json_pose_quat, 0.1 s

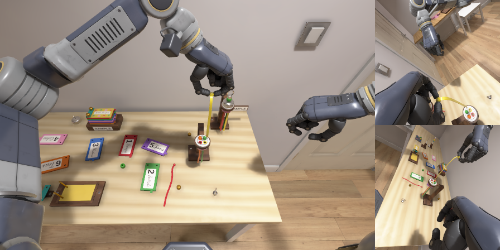R 380 -300 295, 0 1 -100, 42 91 1, 6, tips 18 32 106, 18 62 108, 7 43 74, -10 40 66, -21 39 60. L 454 -62 369, 0 0 -100, 0 100 0, 0, tips 17 -35 106, 18 -57 108, 7 -44 67, -10 -41 60, -22 -40 54. Base. Head 0 49. Camera 111 -2 657, 65 0 -76, 0 -100 0
{"right": {"position": [0.380, -0.300, 0.295], "rotation": [0.002, -0.213, -0.977, -0.004], "gripper": 0.006, "thumb": [0.018, 0.032, 0.106], "index": [0.018, 0.062, 0.108], "middle": [0.007, 0.043, 0.074], "ring": [-0.010, 0.040, 0.066], "little": [-0.021, 0.039, 0.060]}, "left": {"position": [0.454, -0.062, 0.369], "rotation": [0.001, -0.002, 1.000, 0.001], "gripper": 0.000, "thumb": [0.017, -0.035, 0.106], "index": [0.018, -0.057, 0.108], "middle": [0.007, -0.044, 0.067], "ring": [-0.010, -0.041, 0.060], "little": [-0.022, -0.040, 0.054]}, "base": [0.000, 0.000, 0.000], "head": [0.000, 0.861]}

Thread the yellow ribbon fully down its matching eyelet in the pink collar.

{"left": {"position": [0.455, -0.060, 0.364], "thumb": [0.018, -0.038, 0.105], "index": [0.019, -0.055, 0.107], "middle": [0.007, -0.044, 0.068], "little": [-0.021, -0.040, 0.055]}}
